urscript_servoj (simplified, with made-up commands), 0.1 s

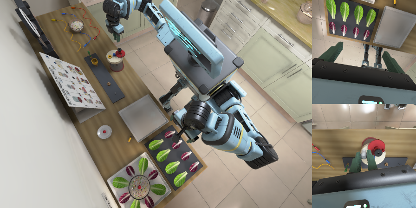R joints 75 97 -24 117 -74 108 13, 339 -484 1058, 1 0 -100, -23 97 0, 17. L joints 158 48 -92 105 124 -109 62, 412 240 1183, 0 0 -100, 0 -100 0, 110. Torso joints 391. Base. Camera 641 256 1819, -30 -26 -92, -81 58 10
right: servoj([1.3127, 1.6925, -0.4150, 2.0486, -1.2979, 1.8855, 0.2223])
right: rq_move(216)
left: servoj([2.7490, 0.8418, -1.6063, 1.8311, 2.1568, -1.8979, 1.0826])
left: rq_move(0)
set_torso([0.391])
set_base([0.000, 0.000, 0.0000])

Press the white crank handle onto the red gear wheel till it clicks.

right: servoj([1.3209, 1.6179, -0.3582, 2.0543, -1.3080, 1.9629, 0.1165])
right: rq_move(255)
